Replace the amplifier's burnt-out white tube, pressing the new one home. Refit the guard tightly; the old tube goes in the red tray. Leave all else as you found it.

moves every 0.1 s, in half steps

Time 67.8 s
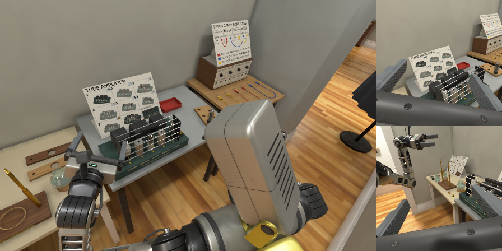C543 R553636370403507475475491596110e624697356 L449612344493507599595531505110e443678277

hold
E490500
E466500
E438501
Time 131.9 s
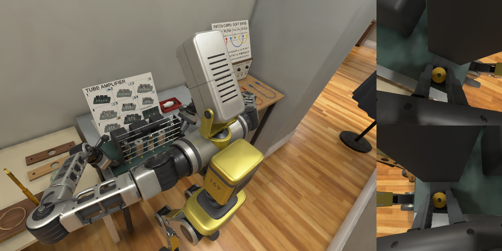C543 R511702445465584459424500565023e602650468 L433703386535584541576500435024e427638295

hold
hold
R500500500500500500514 L500500500500500500514
R500500500500500500505 L500500500500500500504
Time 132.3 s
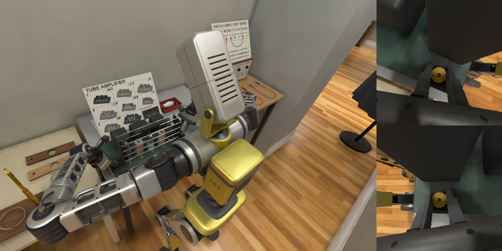C543 R511703445465584459424500565037e602650468 L433703386535584541576500435038e427639295

R498500499 L502500501500500500489
R487500491e485498505 L513500509
R477500483 L524500515
R487500481 L513500516
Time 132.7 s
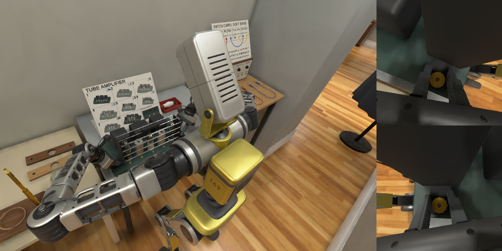C543 R508703443465584458424501565029e599650469 L435703388535584542576501435028e427639296

R506500490 L495500509
R530502515 L470500485
R538500538 L463500463
R524502536 L473500464
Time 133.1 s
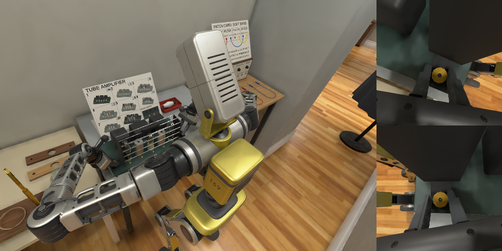C543 R512703446464584459424499565029e604649468 L432703385536584541576500435027e427638295

R498502517 L500498482
R472500487 L528500513
R460500463 L540502537498500499500
R473498467 L528502535
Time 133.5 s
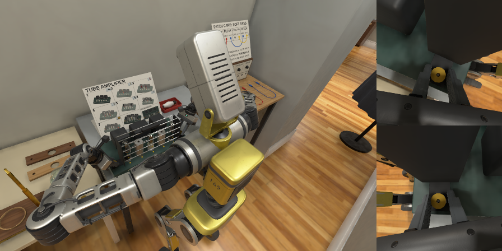C543 R509703444466584458424501565029e600650469 L434703387535584542576501435027e427639296

R501498483 L501502517
R528500513 L472500487
R537500540 L463500460
R524502536 L473500461
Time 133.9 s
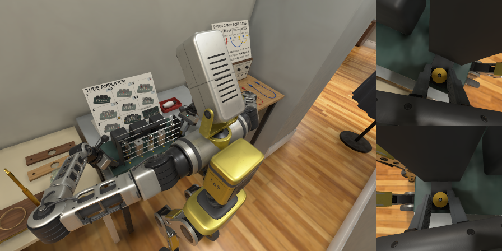C543 R512703446464584459424500565029e604649468 L432703385536584541576499435027e428639295

R497502516 L502500483
R472500487 L528500516
R463500463 L540502537
R473498467 L527502533
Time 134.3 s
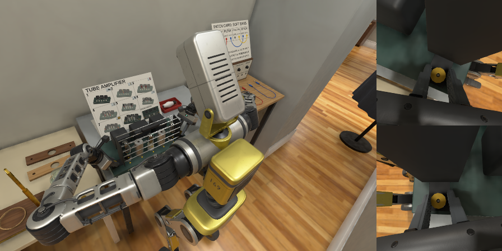C543 R509703444466584458424501565029e600651469 L435703388535584542576501435028e427639296

R499498483 L500502516
R526500512 L472500487
R538500538 L463498463
R525500535 L474500462
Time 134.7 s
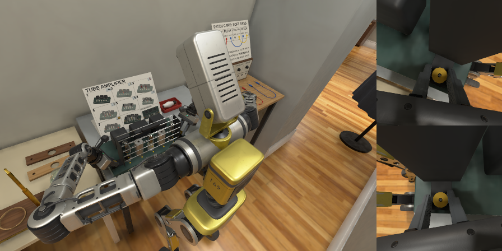C543 R512703446464584459424499565029e604649468 L432703385536584541576499435028e428639295

R498500517 L500498482
R472500487 L527500515
R460500463 L540502537
R473498467 L528502535
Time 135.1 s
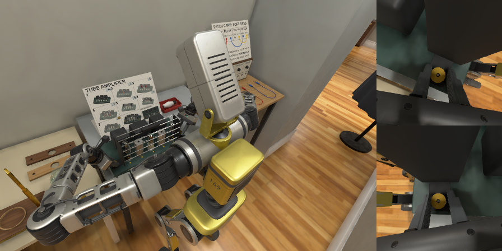C543 R509703444466584458424501565029e600651469 L434703387534584542576501436028e427639296

R500498484 L503502518e493504515
R528500513 L472500487
R538502538 L463500460
R525502535 L473500464
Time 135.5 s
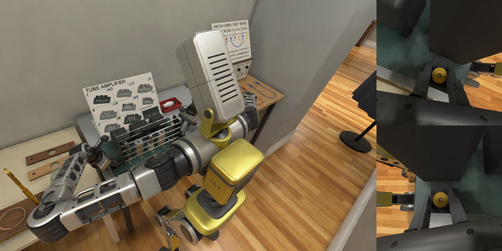C543 R512703446464584459424499565029e604649468 L432703385536584541576499435027e427638295

R498502514 L502500483
R472500487e474504509 L528500513
R463500463 L540502537
R476498466 L527502533
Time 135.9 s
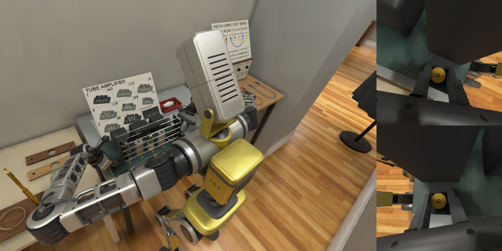C543 R509703444465584458424501565029e600650469 L434703388535584542576501435028e427639296

R500498484 L501502517
R528500513 L472500487
R538500538 L464498462
R525502535 L474498462
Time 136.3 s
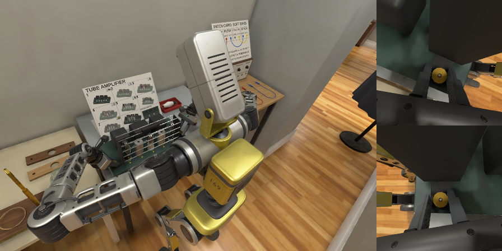C543 R512703446464584459424499565029e604649468 L432703385536584541576499435028e427639295

R500502516 L502498483
R472502487 L527502515
R462502462 L540502537
R475498465 L527502533
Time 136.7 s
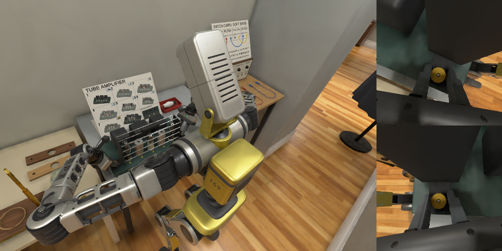C543 R509703444466584458424501565029e600651469 L434703388534584542576501436028e427639296

R500498484 L501502517
R528500513 L473500485
R536500538 L464500462
R523502535 L473500464
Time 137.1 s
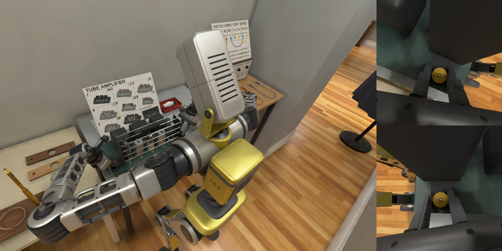C543 R512703446464584459424499565029e603649468 L432704385536584541576499435027e428639295

R498502517 L500498482
R472500487 L528500513
R462500462 L540502537
R475498465 L528502535
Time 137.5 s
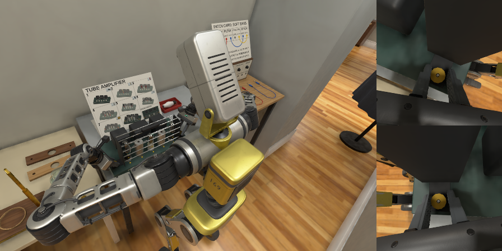C543 R509704444465584458424501565029e600651469 L434703388535584542576501435028e427639296

R501498483 L501502517
R528500513 L472500487
R537500540 L463500463
R524502536 L474500462
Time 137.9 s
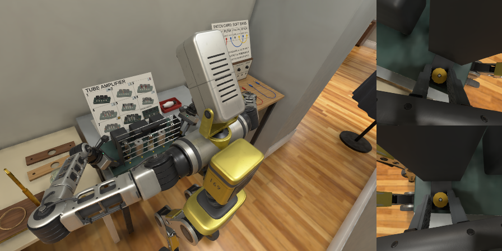C543 R512703446464584459424500565029e604649468 L432704385536584541576499435027e428639295

R497502516 L500498482
R472500487e474504509 L525500514
R462500462 L540502537
R475498465 L528502535
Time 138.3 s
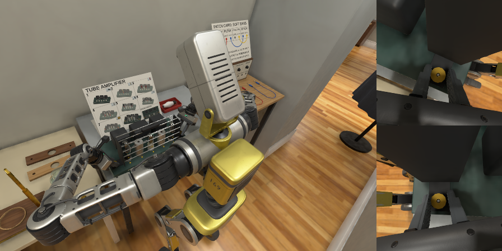C543 R509704444466584458424501565029e600650469 L434703388534584542576501435028e427639296

R500498484 L501502517
R528500513 L472500487
R538500538 L464500462
R525500535 L474500462
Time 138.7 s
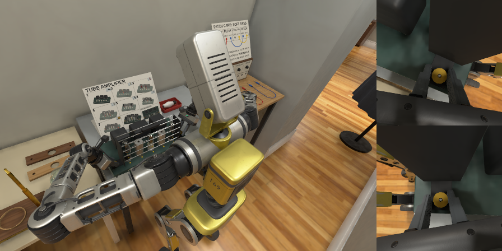C543 R512703446464584459424499565029e604649468 L432704385536584541576499435027e428639295

R502502520 L497500479
R489500509 L506500490
R495500503
L505502497
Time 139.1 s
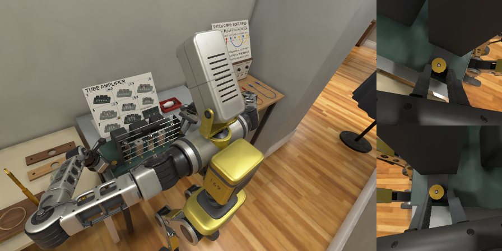C543 R513703448465584458424501565029e603649468 L431703383535584542576501435027e429637292

hold
R494500500 L507504504
R477500481 L523504522
R462500462 L539504541e486514532
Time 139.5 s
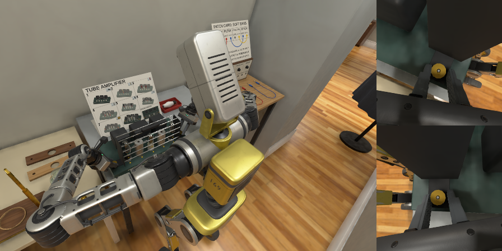C543 R510704445466584458423501564029e602650469 L433703386534584542577501436028e428638294

R475498465 L530506536
R501498483 L503504518
R528500513 L473502485
R537500540 L462500462
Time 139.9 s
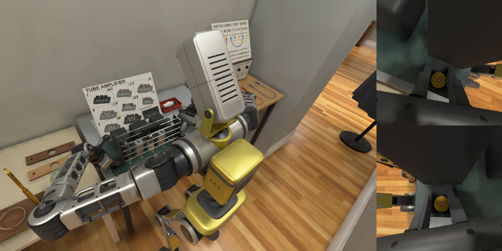C543 R511703445464584459424499565029e601650469 L433704387536584541576499435028e427639297

R524502536 L472500463
R498502517 L499498483
R470500485 L528500513
R462500462 L540502537
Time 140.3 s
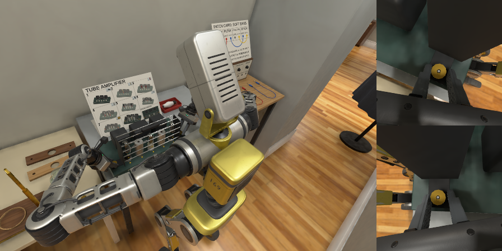C543 R510704445465584458424501565029e602650469 L433703386534584542576501436028e428638294

R473498467 L528502535
R500498484 L501502517
R526500512 L472500487
R538500538 L464500462
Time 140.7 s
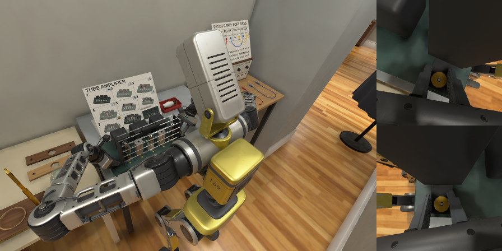C543 R511703445464584459424499565029e601650469 L433704387536584541576499435028e427640297

R525502535 L473500464
R498502517 L500498484
R471500488 L528500513
R462500462e462510510 L540502537
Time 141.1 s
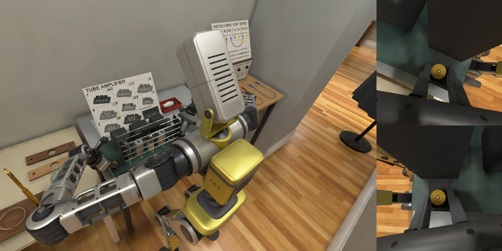C543 R510704445466584458424501565029e602650468 L433703386534584542577501436028e428638294

R473498467 L528502535
R500498484 L501502517
R528500513 L472500487
R538500538 L464498462
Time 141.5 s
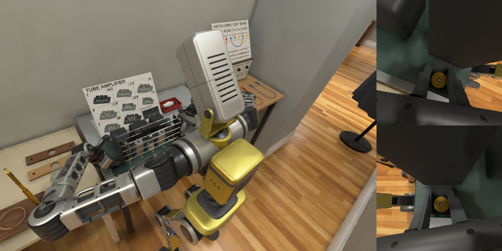C543 R511703445464584459424499565029e601650469 L433704387536584541576499435028e427640297

R525502535 L473498461
R502500520500500497505 L496500480502498501503
R487500497500500500503 L513500506
R485500477500500500500 L516502521
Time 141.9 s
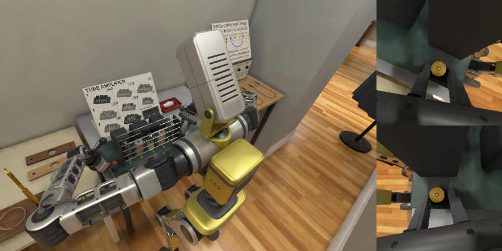C543 R511704447464584458424500565031e603649468 L432704385535584542576500436031e428638294

R490500481 L510502519
L503500508
hold
hold
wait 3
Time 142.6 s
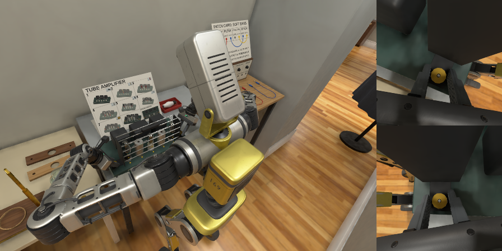C543 R510704445465584459424500565031e602650469 L433704387535584542576500435031e427639295

R500500500500500500481 L500500500500500500481
hold
hold
hold
R500500500500502500500 L500500500500504500500
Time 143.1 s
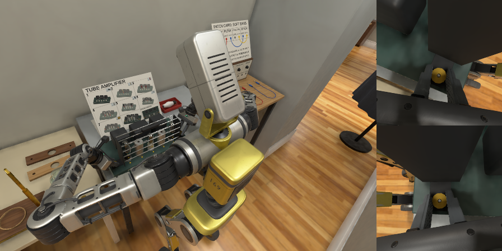C543 R510704445465584458424500565025e602650469 L433704387535584542576500435025e427639295

R500500500500516500500 L501500498500518500500
R499500502500532500500 L501500498500532500500
R499500502500538500500 L501500498500536500500
R499500502500538500500 L501500498500538500500
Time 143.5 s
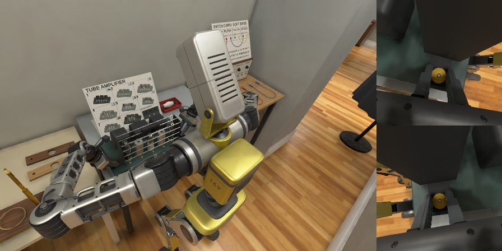C543 R510704445457584466438500578024e605649468 L433704386543584534563500422025e426641299

R500500503500538500500 L501500498499540502500
R500500503500536500500 L501500498499536502500
R500500500500522500500 L500500500500522500500
R500500500500508500515 L500500500500508500515
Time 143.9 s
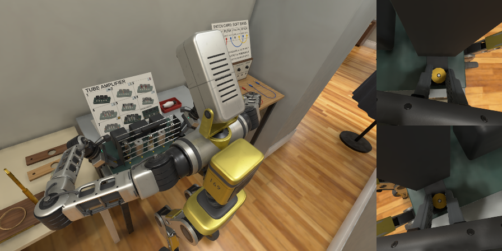C543 R510704446451584477457500590023e608648466 L434704386550584522542500409024e424644305

R500500500500502500512 L500500500500500500511
hold
hold
hold
hold
